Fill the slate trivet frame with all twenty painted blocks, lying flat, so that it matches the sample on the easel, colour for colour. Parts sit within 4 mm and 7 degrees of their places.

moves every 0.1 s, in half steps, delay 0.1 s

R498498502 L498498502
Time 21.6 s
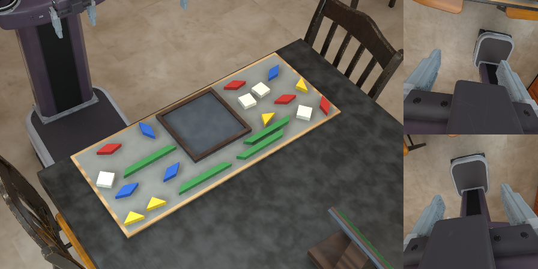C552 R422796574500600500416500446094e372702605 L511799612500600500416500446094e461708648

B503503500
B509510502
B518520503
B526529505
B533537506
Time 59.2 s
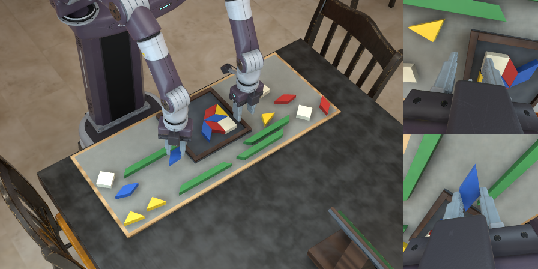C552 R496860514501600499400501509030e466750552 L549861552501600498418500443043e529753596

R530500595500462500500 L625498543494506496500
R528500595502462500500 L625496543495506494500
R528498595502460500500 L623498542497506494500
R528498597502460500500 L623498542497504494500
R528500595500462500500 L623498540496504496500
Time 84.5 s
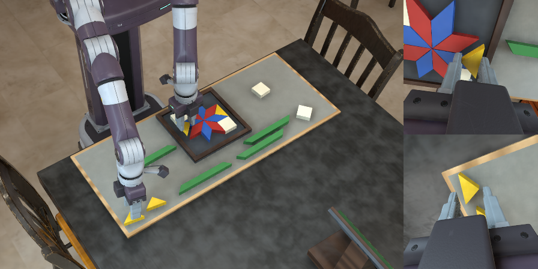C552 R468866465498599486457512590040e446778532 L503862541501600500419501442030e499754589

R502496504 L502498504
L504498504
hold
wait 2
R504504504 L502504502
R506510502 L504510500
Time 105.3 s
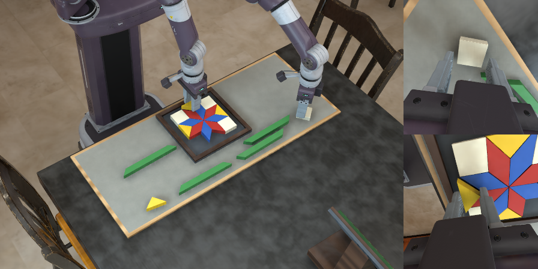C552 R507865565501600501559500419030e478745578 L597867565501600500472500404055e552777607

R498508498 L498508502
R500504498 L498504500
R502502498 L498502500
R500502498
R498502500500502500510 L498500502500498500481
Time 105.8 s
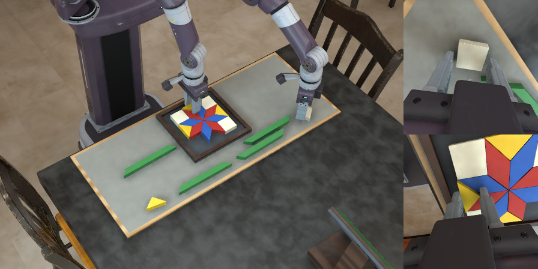C552 R507867565501600500559500419030e478747577 L597870565501600500472500404055e552779607

R498500500500502500504
hold
hold
R498496502 L496496502
R496486502 L496486502498500500504
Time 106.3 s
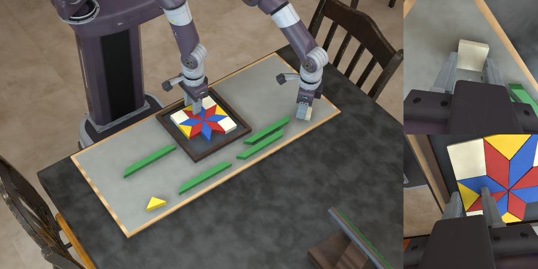C552 R507868564501600500559500419034e479748577 L597870565501600500473500404043e552780607

R496476500 L496474500
R491476493 L492464499500502500500
R485482483500500500497 L482460497502504500500
R474490470 L459460487502508500500
R466494455 L434464476500514500500
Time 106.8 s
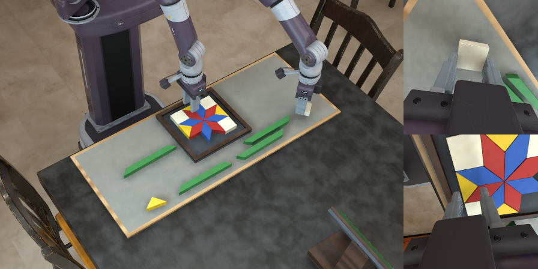C552 R505863562501600501559500419031e476744576 L595863565501600500471500404043e551772607

R453498442500498500500 L406476468500520500500
R446498431 L387488462500526500500
R442498427 L381496460502526500500
R442498425 L381498458502526502500
R442500425 L381498458500526502500
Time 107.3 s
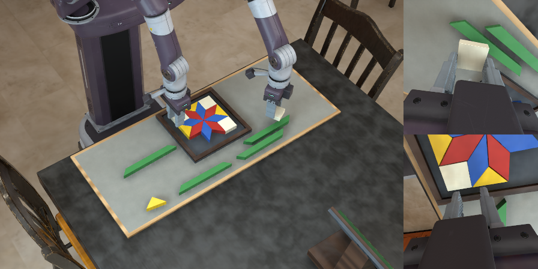C552 R493863545501600501559500420031e469743566 L569859555502600500452501412043e539759600

R442500427 L381498460500526502500
R440498427498498502500 L379498460500528502500
R440498427 L381498458500528502500
R442498425 L381498458500526500500
R444498427 L383500460500526500500
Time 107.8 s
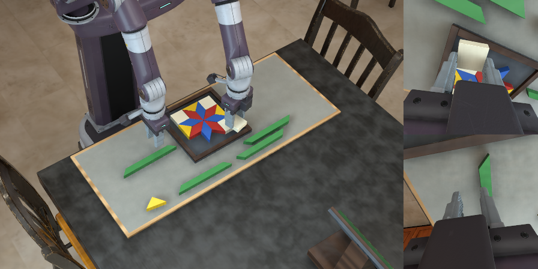C552 R480863527501600501560500420031e458745553 L541859544501600500434501425043e521755593

R449500434 L395502463500524502500
R457502444 L408504468500520502500
R467506457 L430506476498516502500
R476508470 L451508484498512502500
R487508485 L475510492
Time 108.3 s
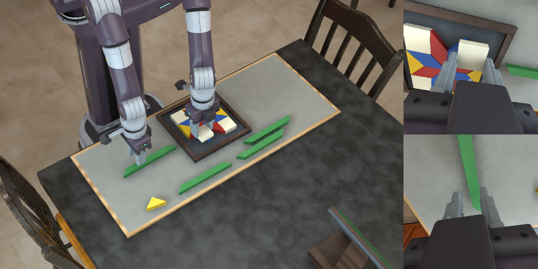C552 R467864509501600501560500420031e449749545 L514860534501600500420501440043e506758587

R496508496 L490512497
R500506500
R500502502 L500502502
hold
L500498504
hold
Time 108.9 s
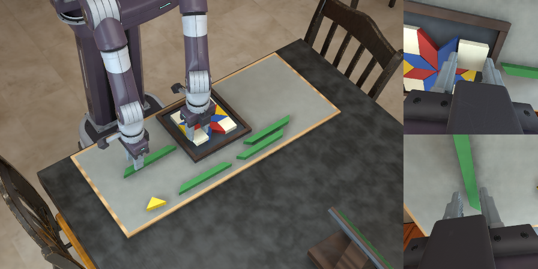C552 R466866508500600500560500420031e448751543 L512862533501600500419500441043e504761586

hold
R502498504
R504496504 L502498502
hold
hold
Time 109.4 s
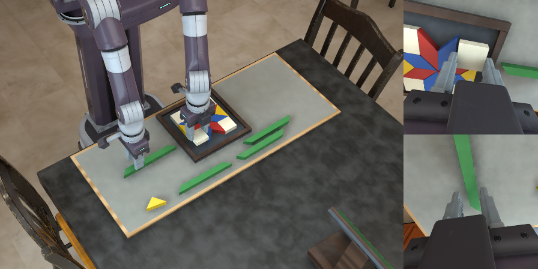C552 R466866508500600500560500420031e449751543 L512862533501600500419501441043e504761586

hold
R502504502 L502502502
R504510502500498500500 L504508502500502500500
R504514502 L504512502
R502512502 L502514502
R500510502 L500512504
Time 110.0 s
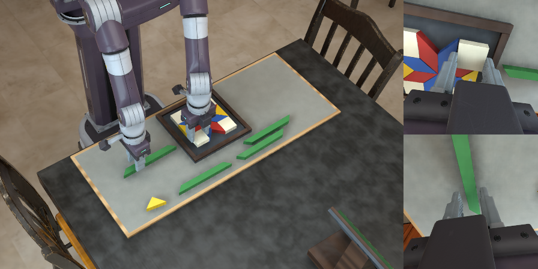C552 R467868508500600501561500421031e449753543 L513864533501600500419501442043e505762586

R500508502 L499506506
R500506502 L501502506
L501500506
R502500502 L501502506
R502500502500500500480 L502500504500500500510
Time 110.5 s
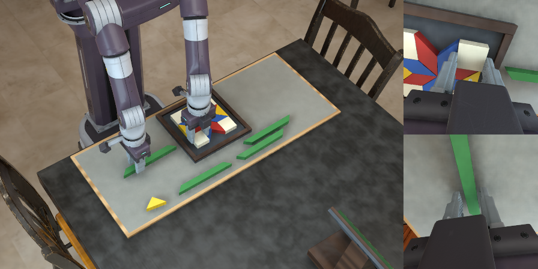C552 R467871508500600501561500421031e449755542 L513867534501600500419501442043e505763586

L502500504500500500504
L500498502
hold
R500496504 L500496502
R500486504 L500486502
R500474504500500500504 L502476504500500500494
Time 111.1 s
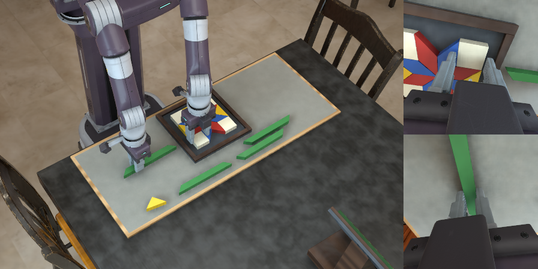C552 R467871508500600501561500421018e449755542 L513867534501600500419501442047e505764586

R504466504500498500500 L509474507500506500500
R511462509500494500500 L521480510500514500494
R534460523500480502500 L539488513500524500500
R557462539500466502500 L555494519500534500494
R582476553500452500500 L572496522500546500500
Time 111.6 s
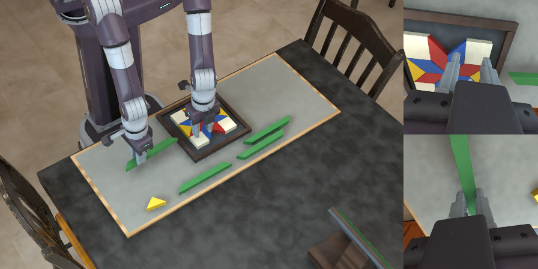C552 R470863510500600500566500425018e451748545 L517862535501600500413501450035e507759587

R595490564500444498500 L584498527500556500500
R603498567502440500500 L592500530500560500500
R603498567502438500500 L592498530500560500500
R603498569502438498500 L590498528500560500500
R603498569502440498500 L590498528500560500500
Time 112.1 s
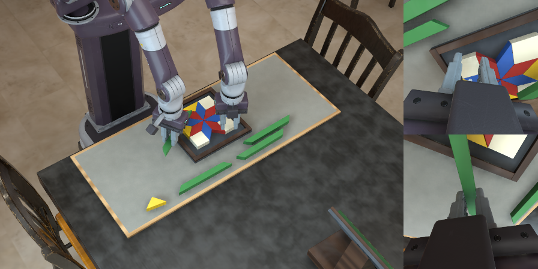C552 R494860526498600500594502466018e465747556 L539862542500600499400500498029e520758591

R601498569502440498500 L590498528500560498500
R601498567502438498500 L590498528500560498500
R601498567502438498500 L590498528500560500500
R601500565500440498500 L588498527500558500500
R591502560500446496500 L580500527500554498500
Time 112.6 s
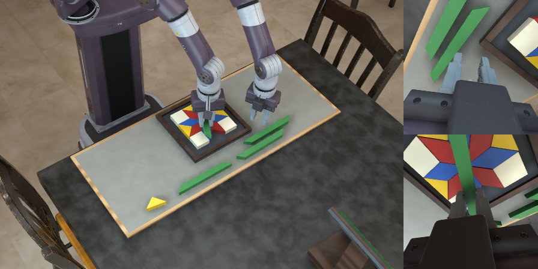C552 R521860544498600501598502521018e480753568 L563862549499600499414500551029e534762596

R578504553502452496500 L568504522500546498500
R559506539502464498500 L551506516500536498500
R540508527500476498500 L535508511500524498500
R521510516500486498500 L518508505500514498500
R507510507 L506510502
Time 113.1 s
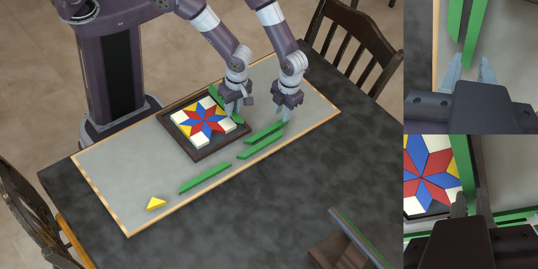C552 R539862556498600500582501557018e488762577 L580864554499600500439500579029e543769600

R500506502500498498500
hold
hold
hold
hold
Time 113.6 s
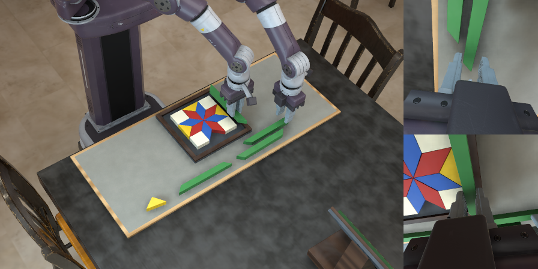C552 R541863557499600500581500559018e489764577 L581865555500600500441500580029e544771600

hold
R496498498 L494498499
R494498498
hold
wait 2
R500502502502500500500 L498500500
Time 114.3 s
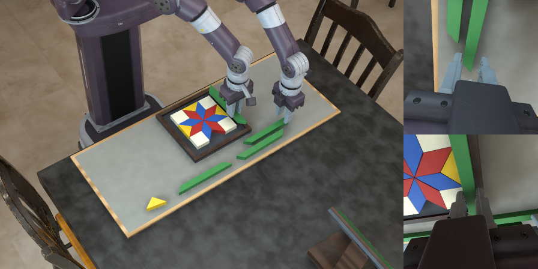C552 R540863557499600501581500559018e489764577 L581865554500600500441500580029e543771600

R502508504 L500502498
R500510502502500502500 L500504498
R496510500 L500504500
R494506498 L498504502
R492502497 L498504502
